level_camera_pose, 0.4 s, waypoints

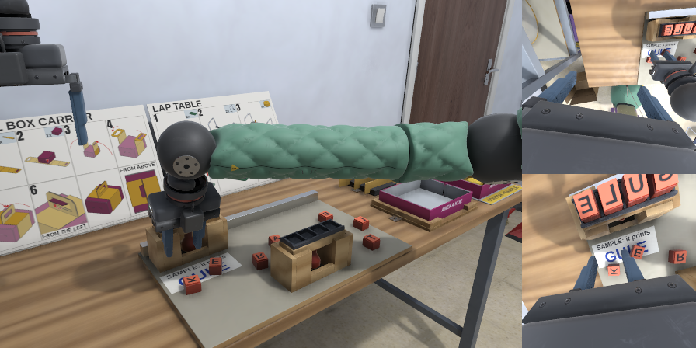R -145 361 595, -16 95 27, 87 0 50, 44. L -309 131 489, 0 100 0, 95 0 30, 110. Camera 1227, 0 35 94, 100 1 0
R464590399484595527587500550044 L423533372500600500595500530110

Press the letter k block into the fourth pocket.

R468596391500600501592500539044
